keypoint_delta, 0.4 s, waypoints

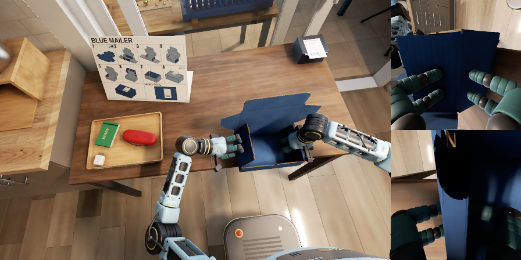R 322 859 275, -1 100 0, -100 -1 -8, 4, tips 19 -11 106, 19 9 106, -19 9 106, -19 -10 106. L 96 773 251, 87 49 8, -48 87 -5, 37, tips 19 26 111, 19 -27 111, -19 -27 111, -19 26 110. Base. Camera 859, -9 91 40, 100 10 0

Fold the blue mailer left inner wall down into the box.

R499507499498500498507501498t500506495i500491491m500490491r500511492 L539479503435552494470568497t500500500i500496501m500496501r500501500 B500500500
